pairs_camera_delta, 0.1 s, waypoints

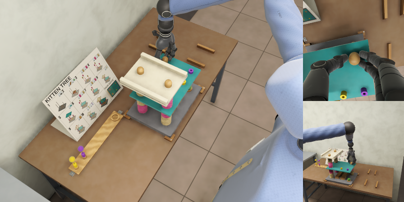R 71 -230 1709, 1 56 83, 73 -57 37, 29, tips 0 -27 177, 15 25 178, -15 24 179. Base. Camera 1501, -1 -56 -83

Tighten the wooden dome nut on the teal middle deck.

position x=+0 y=+1 z=-1 rotation rx=-0.3 ry=-12.7 rz=-18.6 grip=-6 thumb thumb_x=+0 thumb_y=+6 thumb_z=-2 index index_x=+0 index_y=-4 index_z=-1 middle middle_x=+0 middle_y=-5 middle_z=-2 | base forward=+0 left=+0 turn_left=+0.0
